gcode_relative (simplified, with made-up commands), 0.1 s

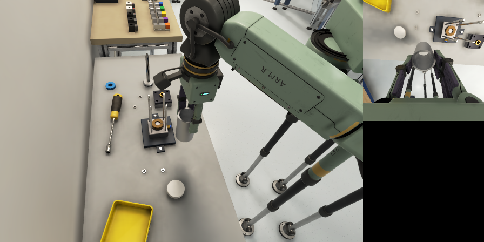R 559 181 189, 1 -1 -100, 37 -93 1, 47. Base. Camera 575 513 584, 1 -63 -78, -99 -11 8

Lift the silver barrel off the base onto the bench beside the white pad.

G91 G1 X-4.1 Y3.6 Z-24.8 A0.0 B0.0 C0.0 S41.0
